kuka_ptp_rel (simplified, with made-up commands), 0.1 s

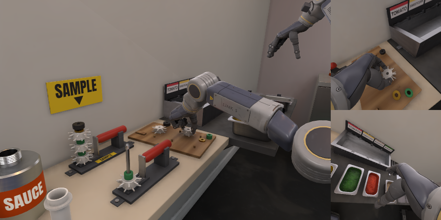R joints -62 89 51 102 -74 -99 -32, 485 -93 1098, 0 0 -100, 100 0 0, 96, tips 15 -12 123, 21 106 124, 4 106 125, -13 107 122, -28 104 102. L joints 68 53 -65 77 64 -62 9, 569 365 838, 5 -37 -93, -99 -14 0, 15, tips 15 -26 124, 15 -69 125, 7 -44 67, -10 -40 60, -21 -40 54. Torso joints 520. Base. Camera 60 867 1133, 75 -58 -30, -61 -79 2

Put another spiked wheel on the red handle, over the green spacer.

R: PTP_REL {A1 -0.07, A2 -0.14, A3 0.08, A4 0.12, A5 0.08, A6 0.07, A7 0.00}
L: PTP_REL {A1 0.84, A2 1.71, A3 0.88, A4 0.97, A5 0.79, A6 -1.78, A7 1.48}
L: GRIP(0.3)
L: SET_middle({middle_x 0.0, middle_y 0.0, middle_z -1.8})
L: SET_ring({ring_x 0.1, ring_y -0.9, ring_z -2.3})
L: SET_little({little_x -0.4, little_y -1.0, little_z -1.9})
SET_torso({t1 1.0})
